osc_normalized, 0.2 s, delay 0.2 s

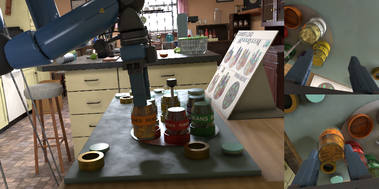R 476 -200 139, 8 -1 -100, 14 99 0, 48. L 462 33 186, 16 -4 -99, -22 97 -7, 65. Base. Camera 511 -881 290, -5 98 -20, 100 4 -7

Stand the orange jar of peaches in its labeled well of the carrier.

[0.009, 0.166, 0.014, 0.002, -0.001, 0.007, 0.14, -0.099, 0.326, -0.093, 0.010, 0.056, 0.083, -0.39, 0.000, 0.000, 0.000]
